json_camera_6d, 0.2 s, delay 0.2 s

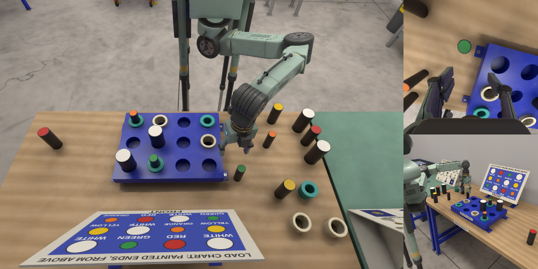R 108 50 738, -3 53 85, -97 20 -17, 72. Base. Camera 770, 3 -54 -84
{"arm": {"position": [0.108, 0.050, 0.738], "rotation": [0.258, 0.822, -0.507, -0.966, 0.200, -0.166], "gripper": 0.072}, "base": [0.000, 0.000, 0.000]}

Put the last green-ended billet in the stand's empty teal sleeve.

{"arm": {"position": [0.136, 0.093, 0.709], "rotation": [0.283, 0.807, -0.518, -0.959, 0.223, -0.177], "gripper": 0.072}, "base": [0.000, 0.000, 0.000]}
